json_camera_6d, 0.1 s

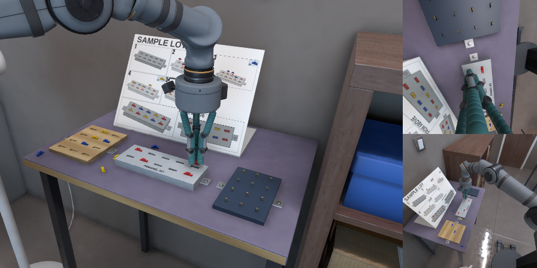R -13 58 739, -4 88 47, 9 47 -88, 8. Base. Camera 441, 4 -89 -46
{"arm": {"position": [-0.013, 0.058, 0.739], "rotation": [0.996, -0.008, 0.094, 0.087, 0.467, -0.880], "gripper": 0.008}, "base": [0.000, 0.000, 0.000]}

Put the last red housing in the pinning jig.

{"arm": {"position": [-0.014, 0.059, 0.739], "rotation": [0.995, -0.008, 0.094, 0.087, 0.467, -0.880], "gripper": 0.006}, "base": [0.000, 0.000, 0.000]}
